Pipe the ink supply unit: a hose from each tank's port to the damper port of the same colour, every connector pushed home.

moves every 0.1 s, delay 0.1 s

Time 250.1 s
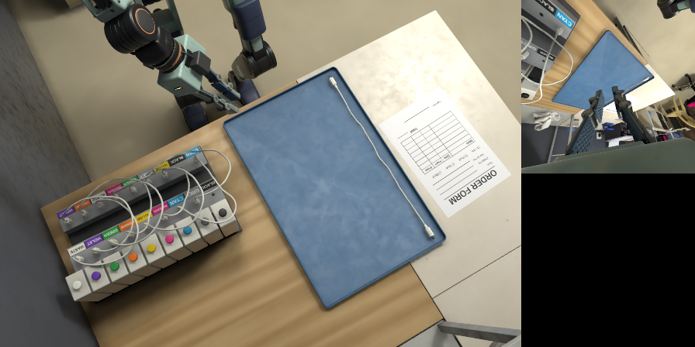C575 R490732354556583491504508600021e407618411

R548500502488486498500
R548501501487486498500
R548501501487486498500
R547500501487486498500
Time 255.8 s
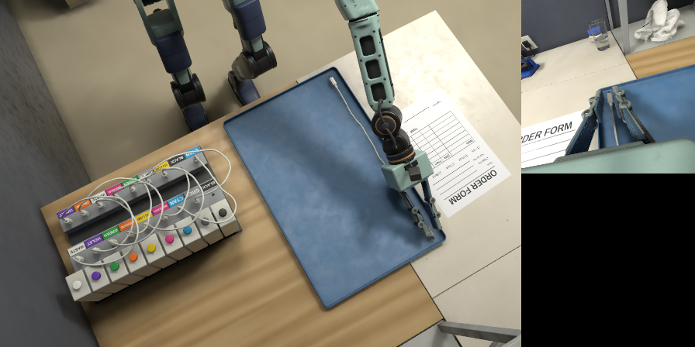C575 R603782292542545421412500453021e539706415

R500505500
hold
hold
R500500500500500500479
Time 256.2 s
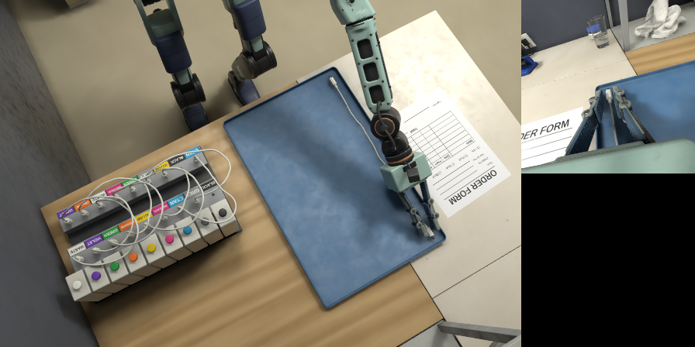C575 R603784292542545421412500453021e538707415

hold
hold
hold
hold
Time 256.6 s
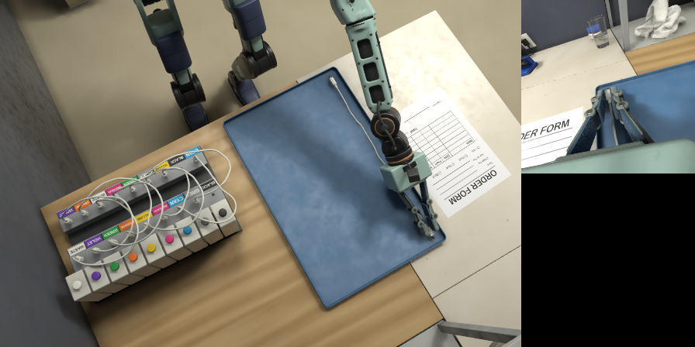C575 R603784292542545421412500453013e538707415

hold
hold
hold
R500490500
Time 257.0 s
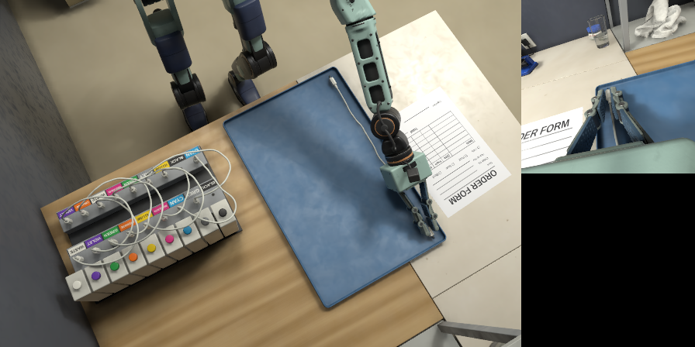C575 R603784292542545421412500453012e538707415

R499480501500501500500
R495472507503504496500e515458507
R488472512507508492500e515447510
R485475518509510490500e513449513
